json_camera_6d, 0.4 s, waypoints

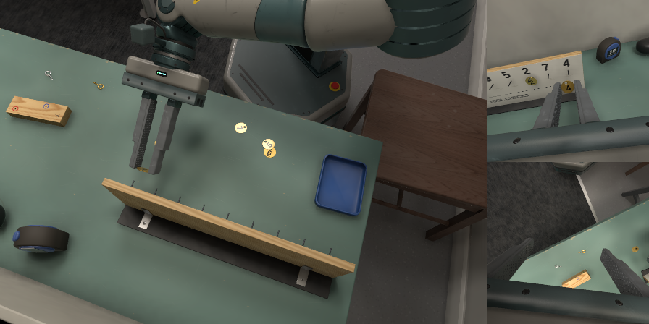R -290 -352 579, -1 39 92, 58 75 -31, 128. L -166 3 570, -28 95 15, -94 -31 17, 24. Camera 620, 1 -39 -92
{"right": {"position": [-0.290, -0.352, 0.579], "rotation": [0.816, -0.530, 0.230, 0.578, 0.755, -0.310], "gripper": 0.128}, "left": {"position": [-0.166, 0.003, 0.570], "rotation": [-0.202, 0.092, -0.975, -0.938, -0.305, 0.165], "gripper": 0.024}}

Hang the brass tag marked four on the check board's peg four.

{"right": {"position": [-0.289, -0.351, 0.579], "rotation": [0.816, -0.531, 0.229, 0.578, 0.754, -0.311], "gripper": 0.128}, "left": {"position": [-0.176, 0.014, 0.565], "rotation": [-0.319, -0.066, -0.945, -0.899, -0.295, 0.324], "gripper": 0.022}}
